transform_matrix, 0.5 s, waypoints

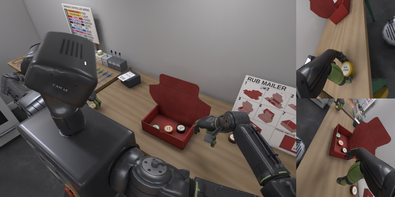R 423 -222 152, 10 -4 -99, 35 94 0, 75, tips 15 2 125, 24 92 125, 6 92 126, -10 40 66, -21 40 59. L 368 504 18, 12 8 -99, -52 85 1, 51, tips 15 -12 124, 24 -77 125, 6 -79 126, -10 -40 66, -21 -39 60. Base. Camera -103 -349 797, 60 49 -64, 59 -80 -6
right matrix: -0.931 0.350 0.100 0.423 0.348 0.937 -0.041 -0.222 -0.108 -0.004 -0.994 0.152; gripper: 0.075; thumb: 0.015 0.002 0.125; index: 0.024 0.092 0.125; middle: 0.006 0.092 0.126; ring: -0.010 0.040 0.066; little: -0.021 0.040 0.059
left matrix: -0.847 -0.519 0.115 0.368 -0.513 0.855 0.080 0.504 -0.140 0.009 -0.990 0.018; gripper: 0.051; thumb: 0.015 -0.012 0.124; index: 0.024 -0.077 0.125; middle: 0.006 -0.079 0.126; ring: -0.010 -0.040 0.066; little: -0.021 -0.039 0.060
base: 0.000 0.000 0.000

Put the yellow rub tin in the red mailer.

right matrix: -0.932 0.348 0.100 0.423 0.346 0.937 -0.042 -0.222 -0.109 -0.005 -0.994 0.152; index: 0.024 0.093 0.125; ring: -0.010 0.040 0.065
left matrix: -0.847 -0.519 0.115 0.368 -0.514 0.855 0.074 0.504 -0.137 0.004 -0.991 0.020; gripper: 0.031; thumb: 0.016 -0.029 0.122; index: 0.023 -0.069 0.124; middle: 0.006 -0.069 0.124; ring: -0.010 -0.040 0.063; little: -0.020 -0.039 0.057
